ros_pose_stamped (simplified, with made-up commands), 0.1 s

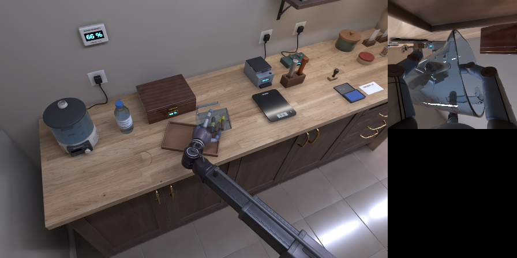R 926 112 1023, 71 -66 -24, 67 52 54, 91, tips 0 -70 146, 16 9 141, -61 38 146. Camera 260 486 1934, 57 -26 -78, -40 -92 1
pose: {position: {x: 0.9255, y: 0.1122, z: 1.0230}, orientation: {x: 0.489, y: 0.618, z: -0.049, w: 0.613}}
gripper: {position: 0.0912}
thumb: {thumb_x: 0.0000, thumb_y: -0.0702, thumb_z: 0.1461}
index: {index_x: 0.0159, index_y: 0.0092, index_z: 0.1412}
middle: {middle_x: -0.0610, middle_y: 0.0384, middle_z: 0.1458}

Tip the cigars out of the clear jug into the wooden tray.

pose: {position: {x: 0.9304, y: 0.1172, z: 1.0234}, orientation: {x: 0.457, y: 0.643, z: -0.080, w: 0.609}}
gripper: {position: 0.0759}
thumb: {thumb_x: 0.0000, thumb_y: -0.0494, thumb_z: 0.1480}
index: {index_x: 0.0155, index_y: 0.0092, index_z: 0.1410}
middle: {middle_x: -0.0393, middle_y: 0.0122, middle_z: 0.1468}
